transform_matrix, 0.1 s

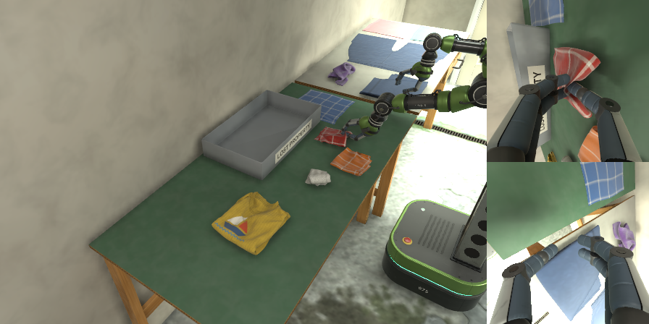R 418 -151 132, 58 4 -81, 79 -24 56, 30, tips 0 -24 145, 12 23 147, -12 23 147. L 522 233 47, 82 0 -57, -57 0 -82, 0, tips 0 8 145, 12 -5 146, -12 -4 146. Base. Camera 31 1598 1004, 48 -61 -62, -80 -59 -4
right matrix: 0.177 0.794 0.582 0.418 0.969 -0.243 0.037 -0.151 0.171 0.558 -0.812 0.132; gripper: 0.030; thumb: 0.000 -0.024 0.145; index: 0.012 0.023 0.147; middle: -0.012 0.023 0.147
left matrix: -0.001 -0.574 0.819 0.522 -1.000 -0.001 -0.001 0.233 0.001 -0.819 -0.574 0.047; gripper: 0.000; thumb: 0.000 0.008 0.145; index: 0.012 -0.005 0.146; middle: -0.012 -0.004 0.146
base: 0.000 0.000 0.000

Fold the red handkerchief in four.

right middle: -0.012 0.024 0.147
left matrix: -0.001 -0.575 0.818 0.515 -1.000 0.000 -0.001 0.233 0.001 -0.818 -0.575 0.037; thumb: 0.000 -0.006 0.138; index: 0.012 0.007 0.141; middle: -0.012 0.006 0.141
